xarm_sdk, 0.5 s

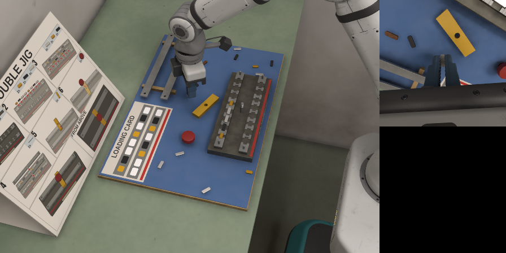R 585 -83 57, 1 0 -100, -58 81 -1, 7. Camera 269 738 991, 23 -59 -77, -94 -33 -3
arm.set_servo_cartesian([584.8, -83.0, 57.4, -179.6, 0.2, -144.5])
arm.set_gripper_position(52)

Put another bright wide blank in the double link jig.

arm.set_servo_cartesian([523.1, -102.3, 68.5, -179.7, 0.0, -112.7])
arm.set_gripper_position(0)
